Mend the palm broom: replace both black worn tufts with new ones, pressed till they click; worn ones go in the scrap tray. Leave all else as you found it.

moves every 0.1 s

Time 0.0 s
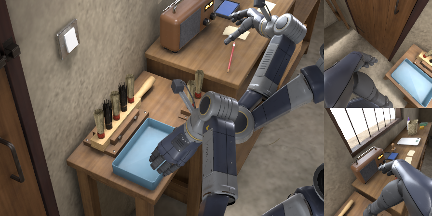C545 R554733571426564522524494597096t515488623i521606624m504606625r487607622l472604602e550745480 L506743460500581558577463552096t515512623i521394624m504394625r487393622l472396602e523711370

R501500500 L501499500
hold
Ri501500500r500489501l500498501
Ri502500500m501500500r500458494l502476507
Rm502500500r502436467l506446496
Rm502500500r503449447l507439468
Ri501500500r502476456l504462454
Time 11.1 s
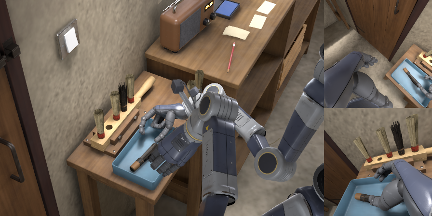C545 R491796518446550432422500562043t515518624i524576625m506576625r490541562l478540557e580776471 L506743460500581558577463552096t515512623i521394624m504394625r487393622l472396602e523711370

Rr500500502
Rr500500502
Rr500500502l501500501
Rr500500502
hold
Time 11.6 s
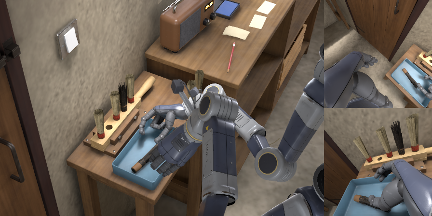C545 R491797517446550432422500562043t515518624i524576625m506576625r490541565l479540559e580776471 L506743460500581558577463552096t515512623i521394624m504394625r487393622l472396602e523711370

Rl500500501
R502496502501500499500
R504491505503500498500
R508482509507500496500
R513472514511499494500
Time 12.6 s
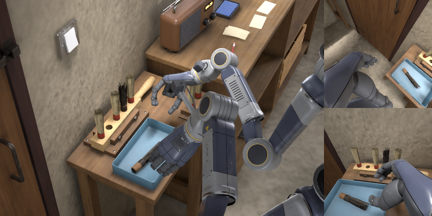C545 R503775531461579454420495559043t515518624i524576625m506576625r490541566l478539560e570772477 L506743460500581558577463552096t515512623i521394624m504394625r487393622l472396602e523711370

R521484523516498491500e489497518
R522492525516498491500e493499518
R523496526516498491500
R523497526515498491500
R523497526515499491500
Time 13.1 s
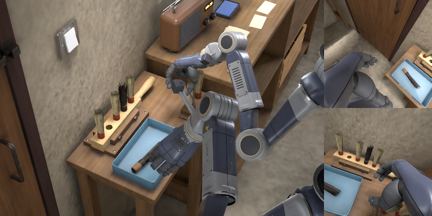C545 R514771544476594477417492555043t515518624i524576625m506576625r490541566l478540560e567772487 L506743460500581558577463552096t515512623i521394624m504394625r487393622l472396602e523711370

R523498525516499491500
R522498524515498492500
R519498520512499493500
R513499514509500495500
R507499507505499497500
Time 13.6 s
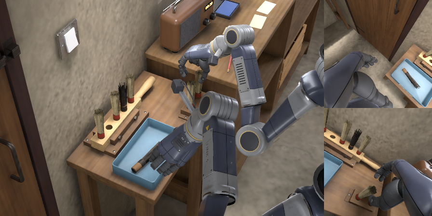C545 R526770558492600503415491551043t515518624i524576625m506576625r490541566l478540560e568775494 L506743460500581558577463552096t515512623i521394624m504394625r487393622l472396602e523711370

R504499503
hold
hold
R499505500499500499500
R498510501498500497500
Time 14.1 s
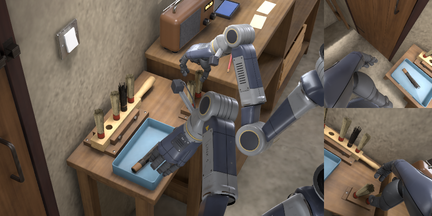C545 R527771559494600504414493551043t515518624i524576625m506576625r490541566l478540560e568775494 L506743460500581558577463552096t515512623i521394624m504394625r487393622l472396602e523711370

R497517502498500495500
R497522502498500495500t500503500i500496500m500496500
R499523501498500497500t500511500i500488500m500488500e507505496
R500520500t500511500m500488500
R501514500t500510500i500489500m500488500
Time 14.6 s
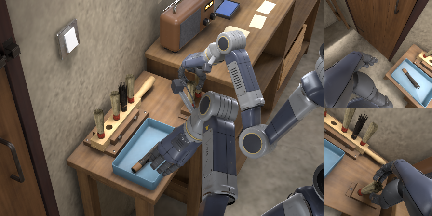C545 R525782559500600500414500551026t515526624i524566625m506567626r490541566l478539560e572778493 L506743460500581558577463552096t515512623i521394624m504394625r487393622l472396602e523711370

R502509500t500502501i500495500m500499500
R501505500t501504499i499498499m500497498
Rt502519493i498494497m499491495r500500498l501500498
Rt503531487i498488495m499484493r500500497
Rt503532486i498486495m499483492l501500497
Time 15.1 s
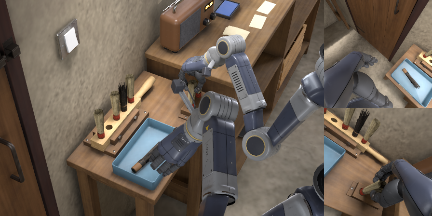C545 R525785560500600500414500551018t516530623i524562624m506565625r490541564l479540558e574779493 L506743460500581558577463552096t515512623i521394624m504394625r487393622l472396602e523711370

R501498500i498486495m499482492r500500497
R501495499t502531487i497485495m499480492r500500497l500500498
R501491499t502528489i498487496m500482493l500500498
R501485500t500520493i498491497m501485494r500500497l500500498
R500480499t500519493i499493497m501487494l500501498
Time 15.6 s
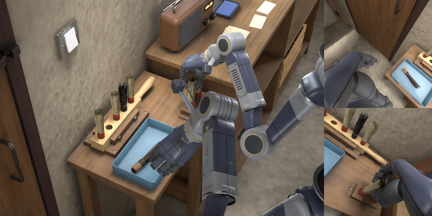C545 R525781559500600500414500551017t516530624i524560625m506565625r490541560l479540555e571777493 L506743460500581558577463552096t515512623i521394624m504394625r487393622l472396602e523711370

R496479493501500503500t500518494i498494498m500487495r500501497l500501498
R490482486502498506500t500517494m500488495l500501498
R481487476504497509500r500501498l500501498
R474492467506496512500l500501498
R471494463507495515500t499518494r500501499e528515477
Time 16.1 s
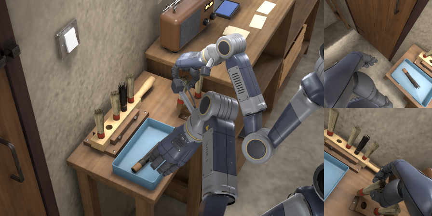C545 R518773552489599505413488548018t516530623i523561625m506565625r490542557l478541552e574778488 L506743460500581558577463552096t515512623i521394624m504394625r487393622l472396602e523711370

R469495462507495516500t499520494i499493498m500487495
R469495462507495515500r499501499
R469496462507495515500t501522492i499492497m500486494
R469496463507495515500t502525491i498491497m499484493
R469497464506495515500t502527490i498490497m499483493
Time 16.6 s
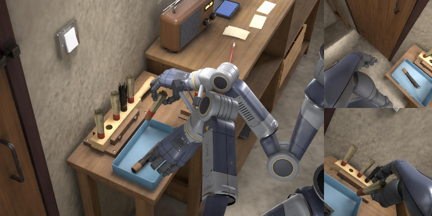C545 R497770530459590517417456534018t514530624i524560624m506565626r490543556l478542551e590786481 L506743460500581558577463552096t515512623i521394624m504394625r487393622l472396602e523711370

R470499472505496514500t502526490i498491497
R470501481505497511500
R471504494503498508500t502525491
R473506503502499505500e487494496
R480506507501500503500t501523492i499492497m500484493
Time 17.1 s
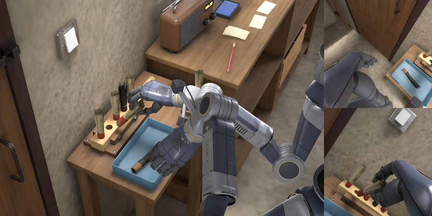C545 R480771522443580521425439527017t514530624i524560625m505565626r490543556l478542551e591786480 L506743460500581558577463552096t515512623i521394624m504394625r487393622l472396602e523711370

R488503505
R495501504t501522492
Ri498493497m500485493
hold
hold
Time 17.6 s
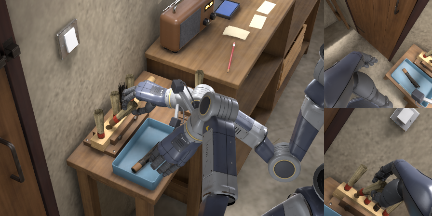C545 R476772523442579521426438526018t514530624i524560624m506565626r490543556l478542551e589785480 L506743460500581558577463552096t515512623i521394624m504394625r487393622l472396602e523711370

R501499500t501523492m500484493
R500499501t502525491i498491497
R492501503498500495500
R483503506496500490500
R481502507495500488500
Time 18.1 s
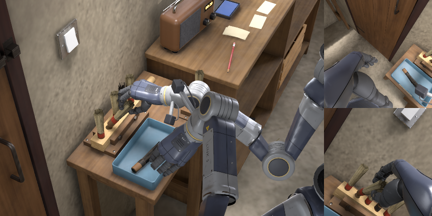C545 R472773524448584519421445528018t514530624i523560624m507565626r490543556l478542551e582781479 L506743460500581558577463552096t515512623i521394624m504394625r487393622l472396602e523711370

R483500507494500486500
R487498506495500487500
R491497504496499489500
R493497503497499489500
R492497504496500489500
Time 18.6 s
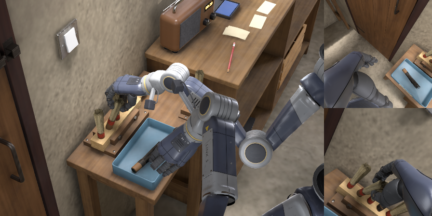C545 R466774527470595510411468531018t514530624i523560624m507565626r490543556l478542551e565769480 L506743460500581558577463552096t515512623i521394624m504394625r487393622l472396602e523711370

R490498504496501489500
R488499504496500488500
R488500504496500488500t502524491i499492497
R489501505496500489500
R490503504496500491500
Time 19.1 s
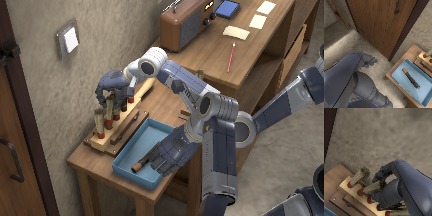C545 R460773529489599504407488534018t514530624i524560624m507565625r490543556l478542551e553754487 L506743460500581558577463552096t515512623i521394624m504394625r487393622l472396602e523711370

R492504503497500493500
hold
Ri498493498m499483492
hold
hold
R501501499
